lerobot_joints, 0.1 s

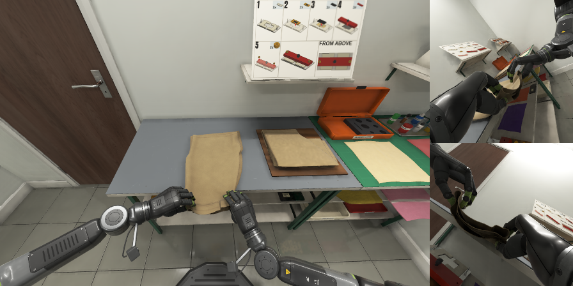R joints 13 40 -72 110 -95 -51 119, 375 -47 14, 80 38 -46, 42 20 89, 2, tips 16 39 123, 21 56 125, 4 57 125, -12 52 122, -28 53 109. L joints 8 58 -43 121 119 -15 -79, 338 90 35, 29 -57 -77, -34 69 -64, 2, tips 16 -42 123, 21 -59 125, 4 -59 125, -13 -54 122, -27 -56 109. Torso joints 270. Base. Head 0 41. Camera 103 1 583, 71 0 -70, 0 -100 0
{"right_j1.pos": 12.9, "right_j2.pos": 40.4, "right_j3.pos": -72.4, "right_j4.pos": 109.9, "right_j5.pos": -95.2, "right_j6.pos": -50.7, "right_j7.pos": 119.2, "right_grip.pos": 2, "right_thumb_x.pos": 16.1, "right_thumb_y.pos": 39.4, "right_thumb_z.pos": 122.9, "right_index_x.pos": 21.2, "right_index_y.pos": 55.6, "right_index_z.pos": 125.2, "right_middle_x.pos": 4.1, "right_middle_y.pos": 56.7, "right_middle_z.pos": 124.8, "right_ring_x.pos": -12.3, "right_ring_y.pos": 51.6, "right_ring_z.pos": 122.1, "right_little_x.pos": -27.6, "right_little_y.pos": 53.3, "right_little_z.pos": 109.2, "left_j1.pos": 8.2, "left_j2.pos": 57.9, "left_j3.pos": -43.0, "left_j4.pos": 120.6, "left_j5.pos": 118.6, "left_j6.pos": -14.8, "left_j7.pos": -78.7, "left_grip.pos": 3, "left_thumb_x.pos": 16.4, "left_thumb_y.pos": -41.6, "left_thumb_z.pos": 122.7, "left_index_x.pos": 21.1, "left_index_y.pos": -59.3, "left_index_z.pos": 125.4, "left_middle_x.pos": 4.2, "left_middle_y.pos": -58.7, "left_middle_z.pos": 125.1, "left_ring_x.pos": -12.8, "left_ring_y.pos": -54.0, "left_ring_z.pos": 122.1, "left_little_x.pos": -27.1, "left_little_y.pos": -55.9, "left_little_z.pos": 109.0, "t1.pos": 270.4, "forward.pos": 0.0, "left.pos": 0.0, "turn_left.pos": 0.0, "pan.pos": -0.1, "tilt.pos": 41.3}

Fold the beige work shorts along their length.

{"right_j1.pos": 12.8, "right_j2.pos": 41.6, "right_j3.pos": -72.2, "right_j4.pos": 110.5, "right_j5.pos": -95.3, "right_j6.pos": -50.7, "right_j7.pos": 119.8, "right_grip.pos": 0, "right_thumb_x.pos": 16.8, "right_thumb_y.pos": 54.1, "right_thumb_z.pos": 116.7, "right_index_x.pos": 19.8, "right_index_y.pos": 45.0, "right_index_z.pos": 121.0, "right_middle_x.pos": 3.8, "right_middle_y.pos": 52.5, "right_middle_z.pos": 122.4, "right_ring_x.pos": -12.2, "right_ring_y.pos": 51.4, "right_ring_z.pos": 121.7, "right_little_x.pos": -27.6, "right_little_y.pos": 52.3, "right_little_z.pos": 109.2, "left_j1.pos": 8.2, "left_j2.pos": 57.9, "left_j3.pos": -43.0, "left_j4.pos": 120.6, "left_j5.pos": 118.6, "left_j6.pos": -14.8, "left_j7.pos": -78.7, "left_grip.pos": 0, "left_thumb_x.pos": 16.3, "left_thumb_y.pos": -52.8, "left_thumb_z.pos": 118.4, "left_index_x.pos": 20.3, "left_index_y.pos": -50.6, "left_index_z.pos": 122.4, "left_middle_x.pos": 3.8, "left_middle_y.pos": -54.3, "left_middle_z.pos": 123.1, "left_ring_x.pos": -12.6, "left_ring_y.pos": -54.1, "left_ring_z.pos": 121.3, "left_little_x.pos": -27.1, "left_little_y.pos": -55.9, "left_little_z.pos": 109.0, "t1.pos": 270.4, "forward.pos": -0.1, "left.pos": 0.0, "turn_left.pos": 0.0, "pan.pos": 0.0, "tilt.pos": 41.3}
